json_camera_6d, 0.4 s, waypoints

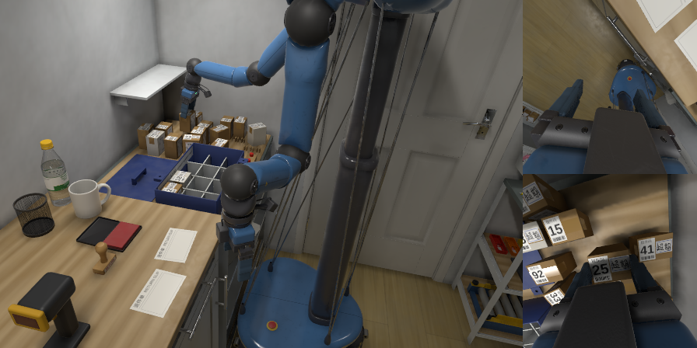R -346 -290 1706, -26 78 57, 26 -51 82, 69. L -59 204 868, -6 84 53, -38 -51 77, 94. Base. Camera 1639, 6 -84 -53
{"right": {"position": [-0.346, -0.290, 1.706], "rotation": [-0.928, -0.367, 0.071, 0.264, -0.510, 0.819], "gripper": 0.069}, "left": {"position": [-0.059, 0.204, 0.868], "rotation": [-0.924, 0.156, -0.350, -0.378, -0.514, 0.770], "gripper": 0.094}, "base": [0.000, 0.000, 0.000]}

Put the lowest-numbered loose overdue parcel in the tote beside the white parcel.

{"right": {"position": [-0.334, -0.302, 1.623], "rotation": [-0.934, -0.355, 0.041, 0.237, -0.531, 0.814], "gripper": 0.066}, "left": {"position": [-0.059, 0.204, 0.868], "rotation": [-0.924, 0.156, -0.350, -0.378, -0.514, 0.770], "gripper": 0.094}, "base": [0.000, 0.000, 0.000]}
